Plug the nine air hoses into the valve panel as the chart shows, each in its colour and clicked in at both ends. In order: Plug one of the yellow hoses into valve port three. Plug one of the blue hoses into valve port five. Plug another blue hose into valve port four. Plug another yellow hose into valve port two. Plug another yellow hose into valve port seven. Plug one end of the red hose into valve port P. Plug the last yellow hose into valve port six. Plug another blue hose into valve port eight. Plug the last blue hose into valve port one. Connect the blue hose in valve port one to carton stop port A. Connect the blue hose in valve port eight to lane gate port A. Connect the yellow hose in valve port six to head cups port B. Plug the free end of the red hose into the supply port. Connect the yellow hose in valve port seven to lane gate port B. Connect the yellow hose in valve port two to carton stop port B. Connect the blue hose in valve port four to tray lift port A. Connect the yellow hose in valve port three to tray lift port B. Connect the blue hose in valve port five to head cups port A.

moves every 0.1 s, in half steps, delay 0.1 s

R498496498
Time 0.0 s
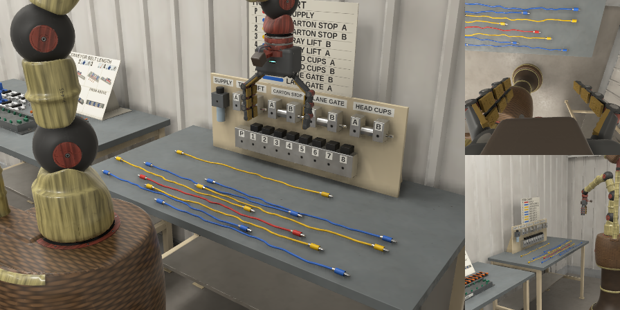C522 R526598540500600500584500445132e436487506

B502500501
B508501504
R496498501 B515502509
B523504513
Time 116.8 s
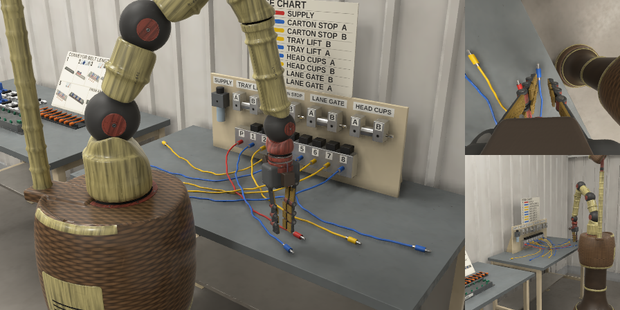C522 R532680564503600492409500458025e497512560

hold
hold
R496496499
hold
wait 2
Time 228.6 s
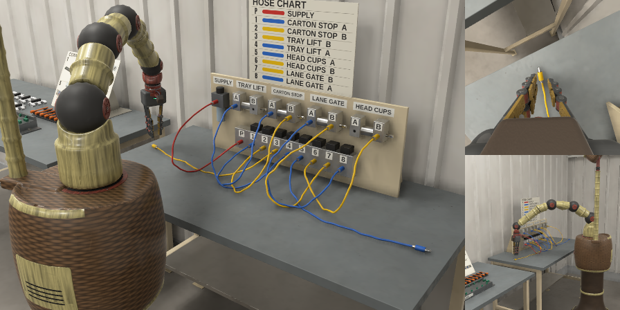C522 R418679757496600507587500549025e415557661

hold
R501506492502496502500
R502518488502492502500
R503534483500486500500
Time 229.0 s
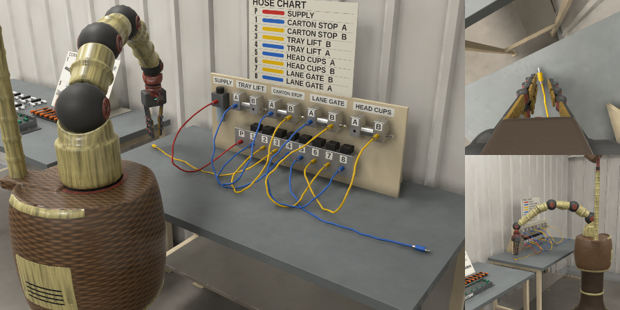C522 R418681757495600508587500550025e415557661

R504542485500482500500
R502548488500482500500
R503544491500486500500
R501532494500492500500
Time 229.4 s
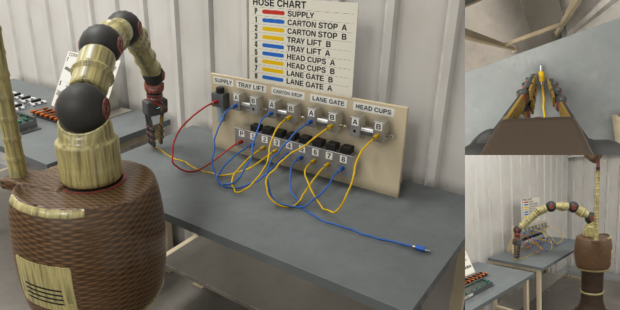C522 R418690755494600507580500559025e416561662

R499520496
R500508498
R500502498502500500475
hold
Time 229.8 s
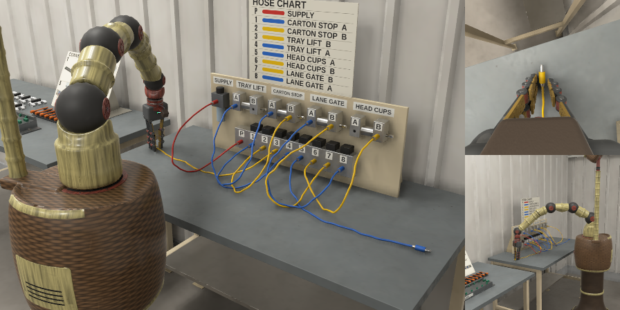C522 R418693755494600507579500561025e416565663

hold
hold
hold
hold
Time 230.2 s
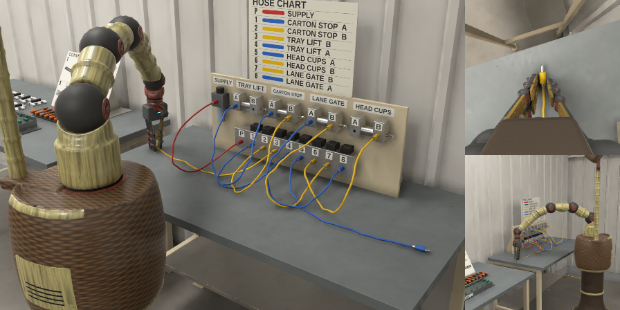C522 R418694755494600506579501561017e416565663

hold
hold
R503498495
R503478493
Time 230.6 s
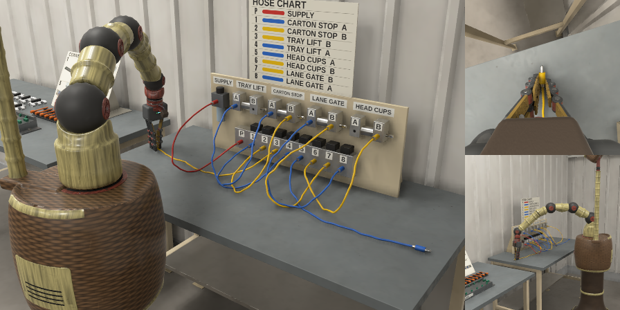C522 R418694755494600507579500561013e416565663

R504454485
R501418469500504500500
R502398447500510500500
R501390433500518500500
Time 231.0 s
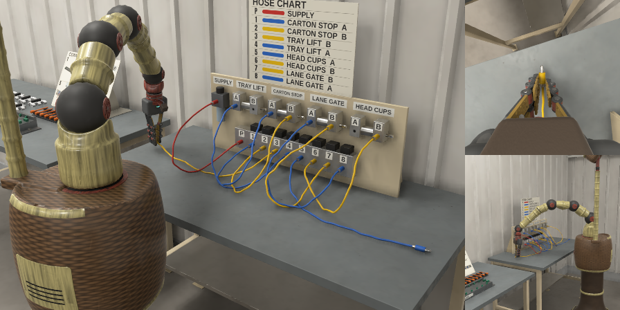C522 R418684752495600508580500560013e416557660

R503394429498524500500
R503398427496526501500
R503398429496526501500
R503398429496526501500
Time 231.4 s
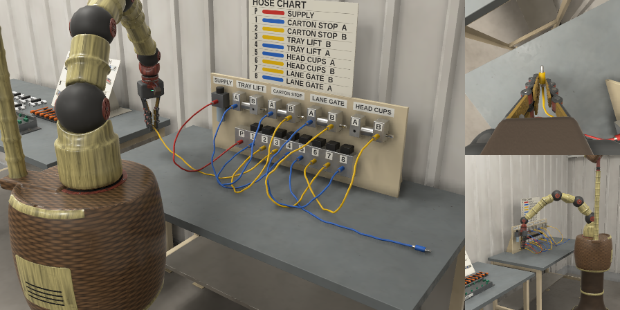C522 R419664738496599509589499546013e415534648

R504402424498528500500
R508424408498528500500
R513450391498526500500
R520472381496526501500
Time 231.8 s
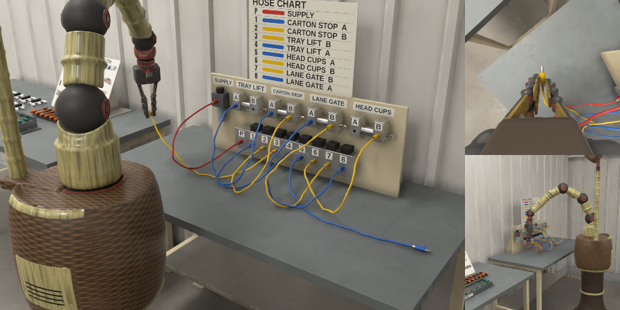C522 R420647721497599510596499529013e414516632

R529482380496526501500
R540488384498528500500
R551488387498526500500
R562486391498526500500
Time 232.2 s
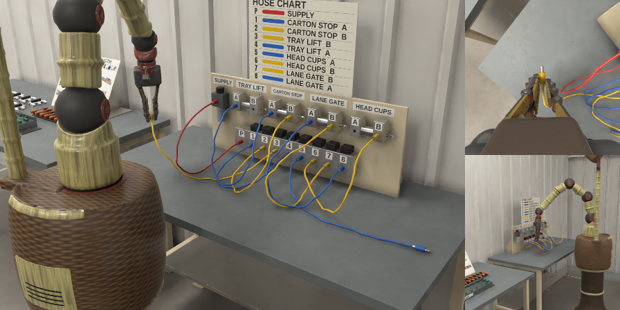C522 R426644699499599511599500511013e416506616

R568486396498526500500
R576486403498528500500
R582488406498528498500
R590488415498526498500
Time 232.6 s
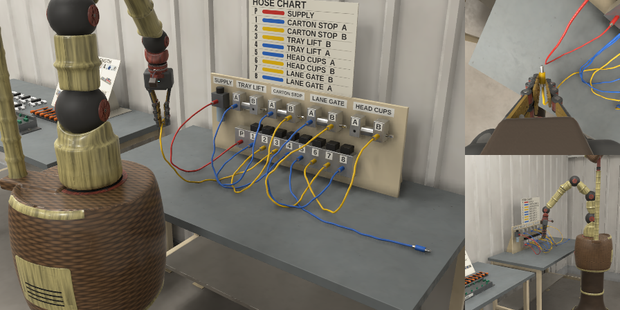C522 R440642679500599511600501493013e419499602

R597486422498526498500
R606486439498528498500
R613486458498528498500
R615488496498526498500
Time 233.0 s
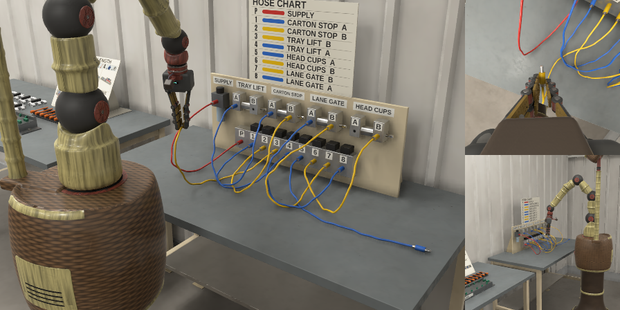C522 R459640665502599510597501475013e424496592

R612488531498526498500
R601488561498526498500
R591488579500528498500
R583486588502528498500
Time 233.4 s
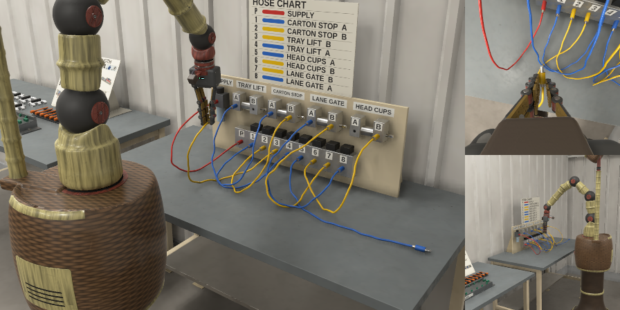C522 R480638672503600508591501458013e434500598

R579486591502526498500
R579492591502524498500
R577502589502522498500
R570518582502514498500
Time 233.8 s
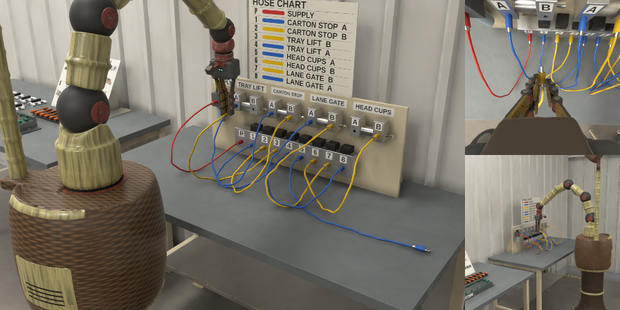C522 R496636690505600507582500443013e443507611

R560530571502508498500
R543526554
R530512536
R515498516
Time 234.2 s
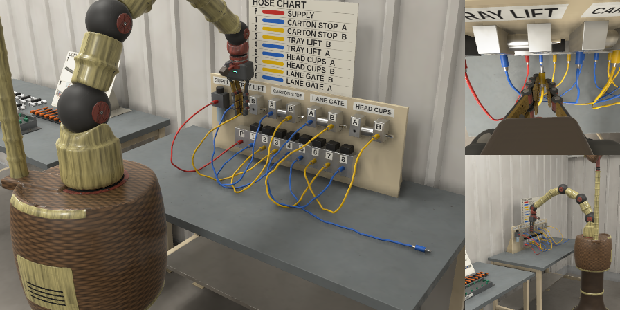C522 R507642704505600507579500438013e452519623

hold
R498496498
hold
hold
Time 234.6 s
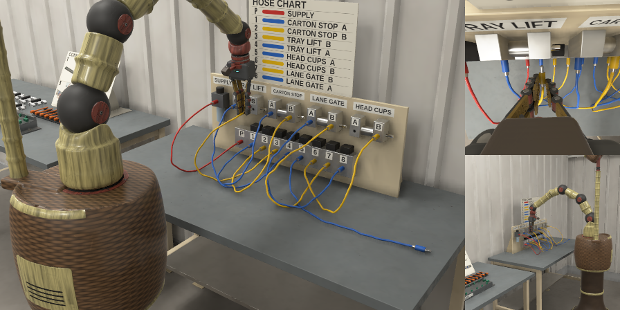C522 R508641705506600508579500438013e453520624

hold
hold
R498496498
hold
hold
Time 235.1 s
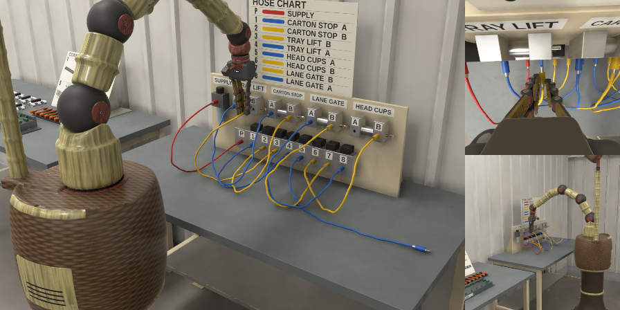C522 R508642706506600508579500438013e453521624

R503496506502498500500
R508494511
R512494514
R512496514
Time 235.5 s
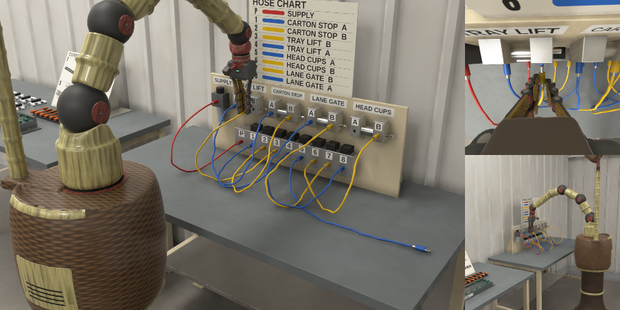C522 R509641707506599508579500439013e453521625

R510498513
R510494513
R513490516504500497500
R515490518
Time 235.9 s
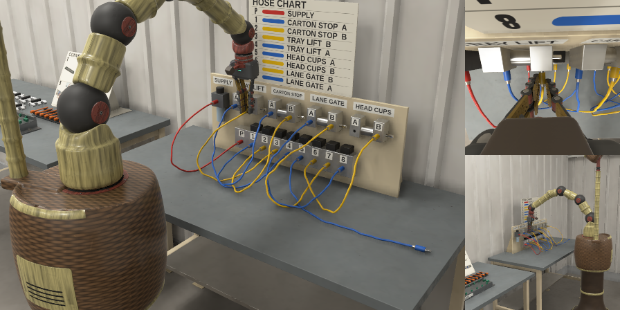C522 R511642710505600508579500439013e455524627

R515488518
R515488520
R515490518
R510490511
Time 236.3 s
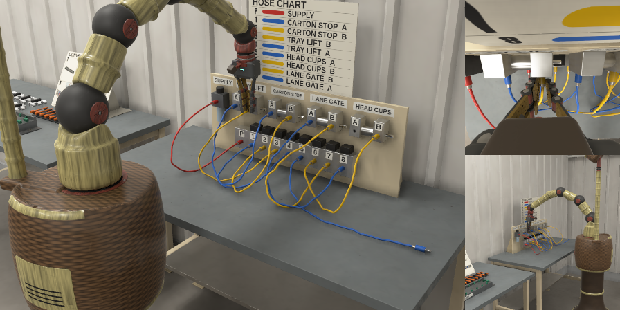C522 R513642712504600506579500439013e457527629

R505492503
R497494496
hold
hold
